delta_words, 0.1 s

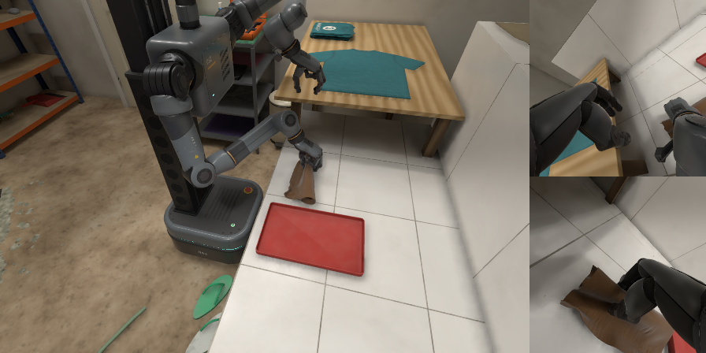R 160 739 826, -3 100 -7, 96 1 -27, 10, tips 15 28 123, 24 53 126, 6 56 124, -14 43 56. L 140 466 930, 3 100 9, -100 2 9, 43, tips 17 -17 124, 26 -76 124, 6 -76 125, -13 -40 66. Base. Camera 770, -2 69 72, 100 2 0

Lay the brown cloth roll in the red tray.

R right 1 up 8 near 2 tipnear 2 ccw 5 close 10t503518495i499489496m500493496r500499501 L right 0 open 1t500500500i500500500m500499499r500500500 B500500500
